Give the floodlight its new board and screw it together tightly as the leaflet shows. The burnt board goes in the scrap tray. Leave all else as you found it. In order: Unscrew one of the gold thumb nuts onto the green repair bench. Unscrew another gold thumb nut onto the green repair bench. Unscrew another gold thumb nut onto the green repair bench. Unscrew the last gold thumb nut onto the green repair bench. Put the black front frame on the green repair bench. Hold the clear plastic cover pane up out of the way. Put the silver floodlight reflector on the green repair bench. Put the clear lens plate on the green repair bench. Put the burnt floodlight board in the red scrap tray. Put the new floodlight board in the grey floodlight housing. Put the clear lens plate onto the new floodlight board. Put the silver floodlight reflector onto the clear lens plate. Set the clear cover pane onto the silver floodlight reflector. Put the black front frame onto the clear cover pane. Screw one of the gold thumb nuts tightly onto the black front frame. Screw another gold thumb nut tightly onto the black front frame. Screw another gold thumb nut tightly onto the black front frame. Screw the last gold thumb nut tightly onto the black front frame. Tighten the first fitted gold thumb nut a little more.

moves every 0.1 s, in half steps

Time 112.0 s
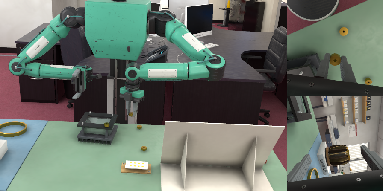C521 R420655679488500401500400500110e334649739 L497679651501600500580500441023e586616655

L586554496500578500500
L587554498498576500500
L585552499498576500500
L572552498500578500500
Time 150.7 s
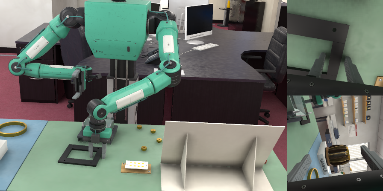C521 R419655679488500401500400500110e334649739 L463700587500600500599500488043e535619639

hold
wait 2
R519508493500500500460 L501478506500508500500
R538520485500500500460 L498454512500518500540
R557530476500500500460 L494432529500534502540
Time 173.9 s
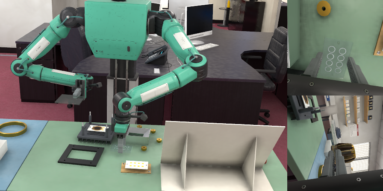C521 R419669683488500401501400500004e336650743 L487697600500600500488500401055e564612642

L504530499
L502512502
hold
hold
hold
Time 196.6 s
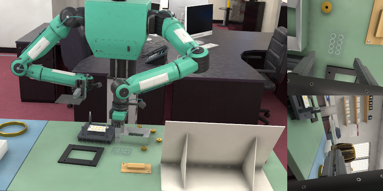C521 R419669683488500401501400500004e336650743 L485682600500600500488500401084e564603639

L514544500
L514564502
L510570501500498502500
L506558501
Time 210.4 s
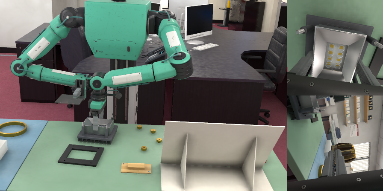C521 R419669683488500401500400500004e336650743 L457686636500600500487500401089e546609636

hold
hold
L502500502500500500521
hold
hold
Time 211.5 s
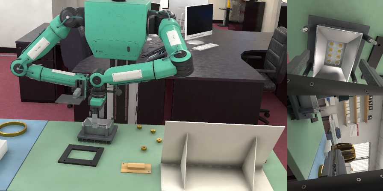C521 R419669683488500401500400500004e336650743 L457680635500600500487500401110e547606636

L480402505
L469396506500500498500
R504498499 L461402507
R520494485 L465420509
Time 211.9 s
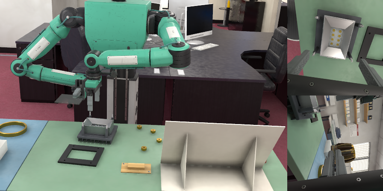C521 R419669683488500401500400500004e336650742 L452661636500600500487500401110e541596633

R538488469 L475442507
R560482450 L488470504
R570478438e562544447 L500490500
R576476433e569544440 L504498501
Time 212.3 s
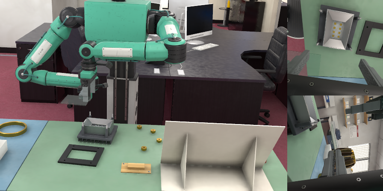C521 R430666673488500401500400500004e346659735 L447651637500600500487500401110e538592632

R576476433498500500500e571540442
R574478436e575536443
R574480436e575528443
R574492438e575524445
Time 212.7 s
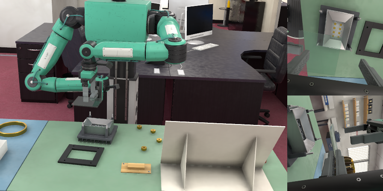C521 R446662658487499401500400501004e362667723 L447651637500600500487500401110e538592632

R571508440500500498500e570518452
R550534455e551514471
R531554476e529508490
R513558494
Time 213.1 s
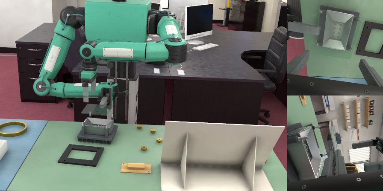C521 R458668648487499401500400501004e374670717 L447651637500600500487500401110e538592632

R502548502
R501528504
R500510502
hold
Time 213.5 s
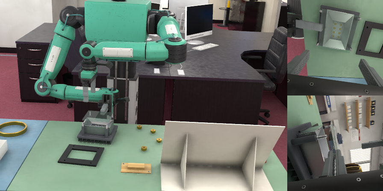C521 R458675648487500401499400500004e375671718 L447651637500600500487500401110e538592632

hold
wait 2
R498498502
hold
hold
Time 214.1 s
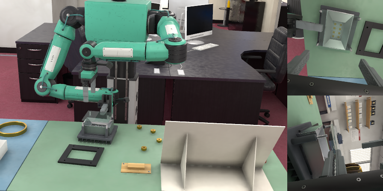C521 R458675648487500401499400500004e374671718 L447651637500600500487500401110e538592632

R500496502
hold
R500498502
R502502502
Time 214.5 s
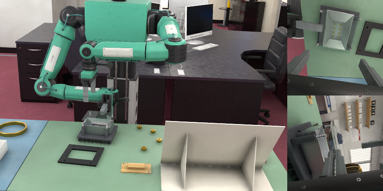C521 R458675648487500401499400500004e374671718 L447651637500600500487500401110e538592632

R502508500
R504512499502500498500
R504514501505500495500
R505516505505500495500
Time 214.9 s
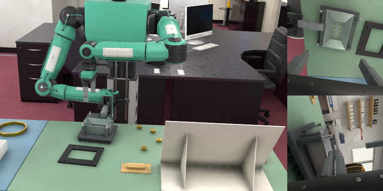C521 R458678647487502401498400498004e375671719 L447651637500600500487500401110e538592632

R505514505
R503510504
hold
R498502500
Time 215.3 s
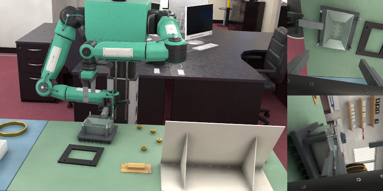C521 R459680648487503401497400497004e376671720 L447651637500600500487500401110e538592632

R494500497
R492502497498500502500
R496506499495500505500
R502506500493500505500
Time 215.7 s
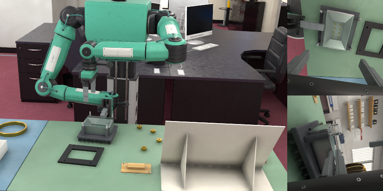C521 R458681647487501401499400499004e375671720 L447651637500600500487500401110e538592632

R504504503
R504502503498500502500e503500492
hold
R503500504500500500500
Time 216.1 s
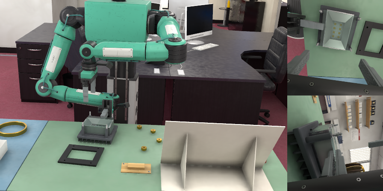C521 R458682648487499401500400501004e376671719 L447651637500600500487500401110e538592632

hold
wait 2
R500500502500500500526
hold
hold
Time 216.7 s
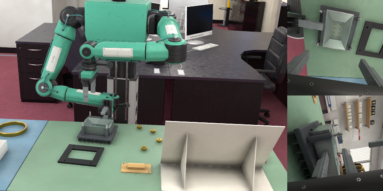C521 R458682648487499401500400501030e376671719 L447651637500600500487500401110e538592632

hold
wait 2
R505498526 L506510483500474500460
R507498550 L511522460500448500460
R505498568502500500500 L518534441500440500460
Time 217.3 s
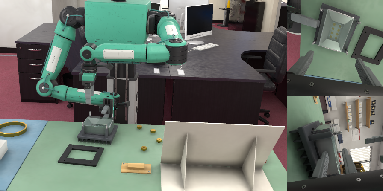C521 R459682651487499401500400501030e376672722 L448653634500600500500500400093e539593632

R496496575e486502532 L521540429500440500460
R469488567500498500500 L522546422500442500500
R440480552 L522546420500442500500
R424474547 L522546420498440500500
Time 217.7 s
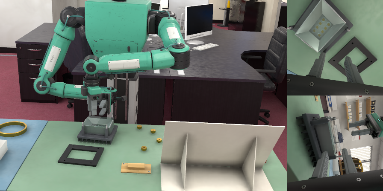C521 R452680666488500401500400500030e368671729 L453664616500600501549501413043e542599633

R417472545e419464527 L522546420498440500500
R415472544e417456525 L524544422498442500500
R415472544e417450529 L524544420498440500500
R417472545500500500500e420446533 L524544420498440500500
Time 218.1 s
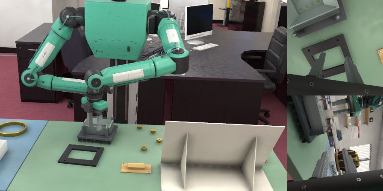C521 R434674676488500401500400500030e349661736 L458674598500600501582500443043e541604635

R423474543e426444532 L520542427498442500500
R436478535e441450526 L516534441498442500500
R455484524 L511522460498444500500
R480490513 L508510481500466500500
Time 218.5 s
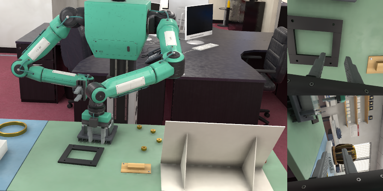C521 R420669683488501401500400499030e336651742 L462682585500600500599500483043e537609635

L503500496500488500500
hold
hold
hold
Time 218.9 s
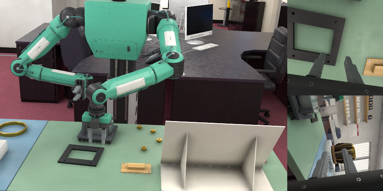C521 R419669683488500401500400500030e336650742 L462682584500600501599500489043e537609635

hold
L503520510
L504544516498502500500
L504562516
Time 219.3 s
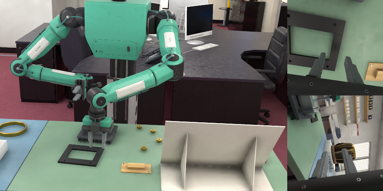C521 R419669683488500401500400500030e336650742 L462688586500600500599500488043e537611636

L504568512
L503558508
L503538504
L502516502498500502500
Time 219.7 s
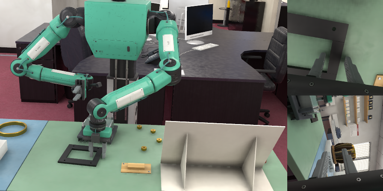C521 R419669683488500401500400500030e336650742 L463700587500600500599500488043e535617638

L502504502
hold
L500498502500500500460
L500498502500500500460
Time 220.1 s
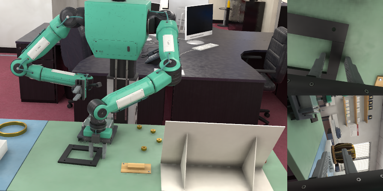C521 R419669683488500401500400500030e336650742 L463700587500600500599500488043e535618638

L502498502500500500460
hold
hold
hold
L500498502500500500474
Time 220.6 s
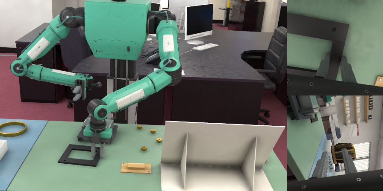C521 R419669683488500401500400500030e336650742 L463700587500600500599500488024e535618638

hold
hold
hold
L503474506
L503448510
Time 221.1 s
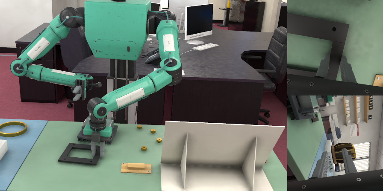C521 R419669683488500401500400500030e336650742 L463698587500600500599500488024e535617638

L506422517
L510410527
L510402529
L510410533
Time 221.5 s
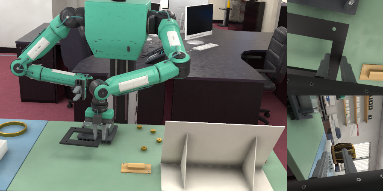C521 R419669683488500401500400500030e336650742 L464678593500600499599500488024e543608636

L513432551e536466495
L517454568
L521468582
L524476592
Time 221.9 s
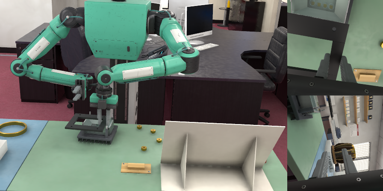C521 R419669683488500401500400500030e336650742 L467669608500600499599500488024e553603636

L527480597
L525486598
L524500592502500500500
L521518582
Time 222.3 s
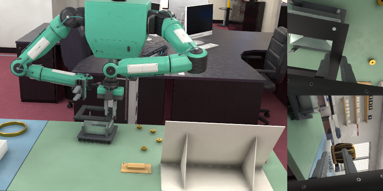C521 R419669683488500401500400500030e336650742 L472668627500600499599499488024e562604639

L514528557
L508530531
L504518512
hold
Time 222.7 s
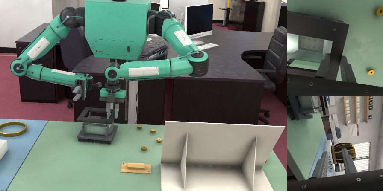C521 R419669683488500401500400500030e336650742 L474674633501600499599499488024e564607641

hold
hold
L501506504501502504500
L499516506
L501522504
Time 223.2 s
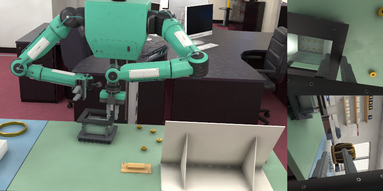C521 R419669683488500401500400500030e336650742 L473676633500600500599500487024e564609641

L500520502
L500518502
L500516502
L500510502
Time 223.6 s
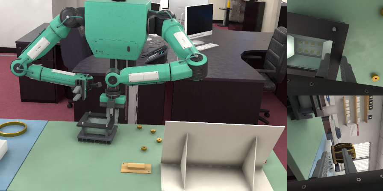C521 R419669683488500401500400500030e336650742 L473681633500600500599500487024e564611642

hold
hold
L500500502502500500519
hold
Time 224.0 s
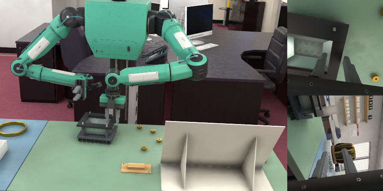C521 R419669683488500401500400500030e336650742 L473681633500600500599500487043e564611642

hold
hold
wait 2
L502478502498500500494
L504456503e507472493
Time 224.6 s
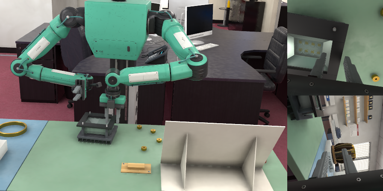C521 R419669683488500401500400500030e336650742 L473679633500600500599500487037e564611642

L516444514
L530448526
L548470540
L559494549
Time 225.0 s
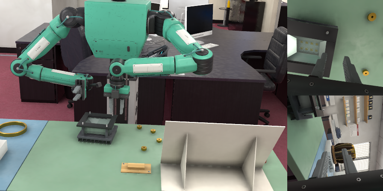C521 R419669683488500401500400500030e336650742 L479670638499600499599501487037e571605643

L564522552
L561546548
L559558549
L557558549
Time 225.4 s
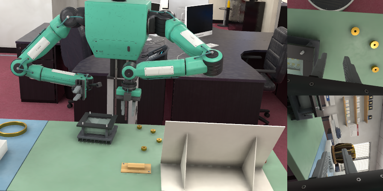C521 R419669683488500401500400500030e336650742 L492678649500600500599500487037e583609650

L555556549
L553554547e543514537
L543544537
L530530526
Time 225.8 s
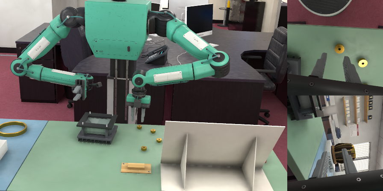C521 R419669683488500401500400500030e336650742 L503690659499600500599501487037e592613658

L516514514
hold
hold
hold
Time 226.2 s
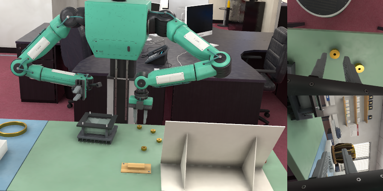C521 R419669683488500401500400500030e336650742 L505691660500600500599500487037e594613660

L498516502500528500500
L498532502500550500500
L498534500500538500500
L500526502500514500464
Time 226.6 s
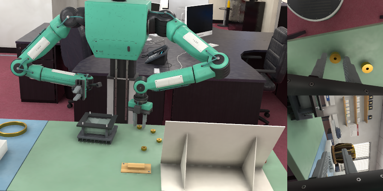C521 R419669683488500401500400500030e336650742 L504698660500600500593500463035e592614659

L500514502
L500504502
hold
hold
hold
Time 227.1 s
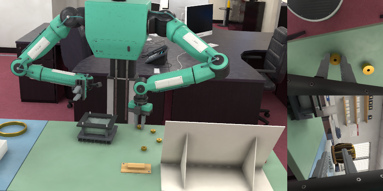C521 R419669683488500401500400500030e336650742 L505698660500600500593500463023e592615659

L483482496500466500500e489502491
L466456490500430500500e478506487
L450430487500418498500e467506478
L441418484500418498500e456504470
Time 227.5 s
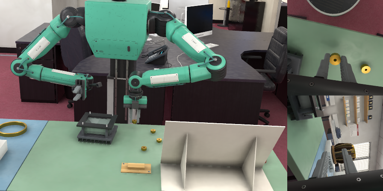C521 R419669683488500401500400500030e336650742 L498690658500600500600500503023e588616657

L437414482500418500500e449502467
L433416481500418500500e443502463
L429430479502418500500e428504463
L422446476502418500500
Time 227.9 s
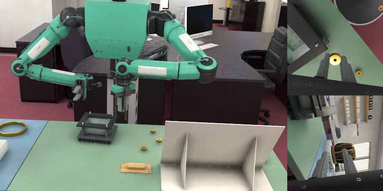C521 R419669683488500401500400500030e336650742 L482672652500600501575500566023e575617649

L431466479500418500500
L446480487500422498500
L471490494500452500500
L492496499500484500500
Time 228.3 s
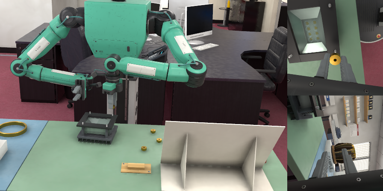C521 R419669683488500401500400500030e336650742 L472668649500600501539499592023e563621645

hold
hold
hold
hold
L503514504498500502500
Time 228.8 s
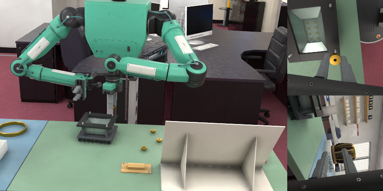C521 R419669683488500401500400500030e336650742 L472668649501600501539499592023e563621645

L504528503
L504532503
L502526502
L500522502
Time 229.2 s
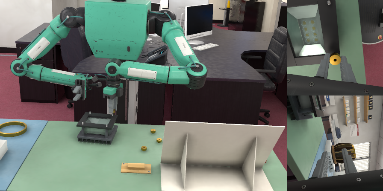C521 R419669683488500401500400500030e336650742 L472674650500600500539500592023e564624647

L500516502498508500500
L500506502498550500500
L500502502500594500500e500466482
L500502502500614500500
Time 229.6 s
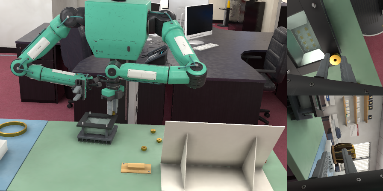C521 R419669683488500401500400500030e336650742 L472676649500600500569500573023e564621646

L502502502500620500500
L502502502500620502500
L502502502498620502500e496460484
L502502502498620502500
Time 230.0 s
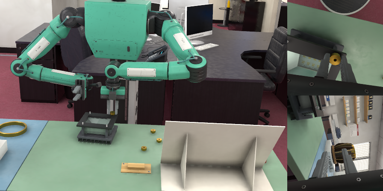C521 R419669683488500401500400500030e336650742 L472676649500600500600500492023e563613642

L502502502500620502500
L503502504500620500500
L503502504498620502500e494466489
L503502504500620502500
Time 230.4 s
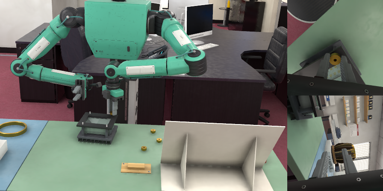C521 R419669683488500401500400500030e336650742 L472676649500600500556500417023e562605639

L504502503500620500500
L504502503500618500500
L504502503500618500500e488464489
L504502501500620500500
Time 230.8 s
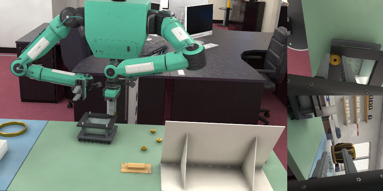C521 R419669683488500401500400500030e336650742 L472676650500600500471500404023e559598637

L504502501500620500500
L506502501498620500500
L506502501500618500500
L506502501500618500500e487470494
